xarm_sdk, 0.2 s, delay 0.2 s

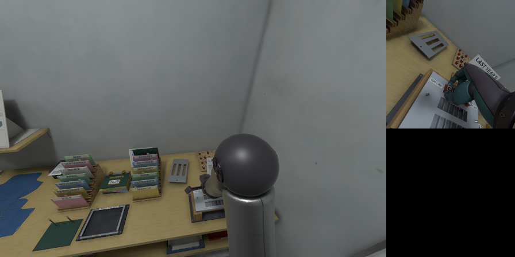R 454 56 105, 6 -5 -100, 100 5 5, 5, tips 15 32 124, 15 61 126, 7 44 65, -10 42 57, -22 41 52. Base. Camera 31 148 785, 84 -6 -54, -7 -100 0
arm.set_servo_cartesian([454.4, 55.6, 104.9, 176.9, 2.9, 93.0])
arm.set_gripper_position(48)
arm.move_thumb(14.8, 31.9, 124.3)
arm.move_index(15.4, 61.1, 125.6)
arm.move_middle(6.8, 43.7, 64.5)
arm.move_ring(-9.8, 41.8, 57.2)
arm.move_little(-21.6, 41.2, 52.0)
base.move(0.0, 0.0, 0.0)

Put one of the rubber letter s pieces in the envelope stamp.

arm.set_servo_cartesian([454.5, 55.5, 104.8, 176.9, 2.9, 93.0])
arm.set_gripper_position(122)
arm.move_thumb(15.0, 26.8, 124.5)
arm.move_index(15.3, 66.2, 125.7)
arm.move_middle(6.8, 42.7, 68.4)
arm.move_ring(-9.8, 41.1, 60.7)
arm.move_little(-21.4, 40.4, 55.5)
base.move(-0.2, 0.0, 0.0)
